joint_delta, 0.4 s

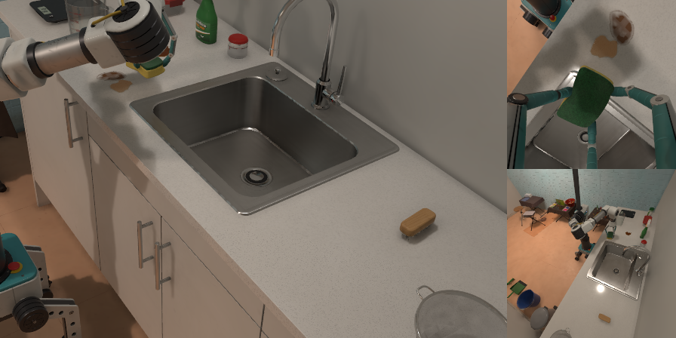R joints 130 44 -97 119 117 -93 63, 508 -137 1029, 0 0 -100, 98 19 0, 65, tips 0 -39 200, 33 21 200, -33 20 200. Torso joints 246. Base. Camera -216 -1501 1852, 50 62 -60, 81 -58 8

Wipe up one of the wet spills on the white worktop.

R500496500499501500503485t500505499i496496499m504496499 B500500500
